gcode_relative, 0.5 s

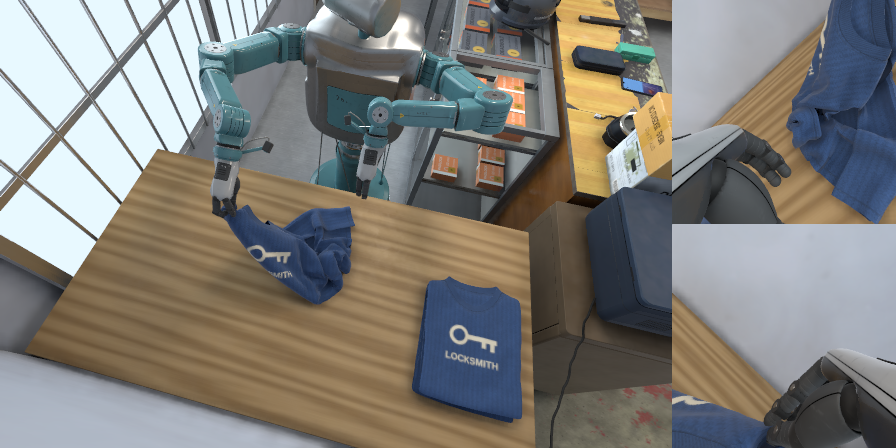R 729 -199 277, 21 0 -98, 98 1 21, 0, tips 12 39 125, 22 48 125, 1 51 124. L 489 102 196, -12 0 -99, -99 -8 12, 56, tips 15 -11 124, 21 -82 125, 5 -83 125. Base. Camera 1117 143 1045, -48 -9 -87, -25 97 4

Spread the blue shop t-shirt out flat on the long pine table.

T2 G91 G1 X5.1 Y-23.9 Z-71.0 A0.4 B-5.3 C6.2 S56.5
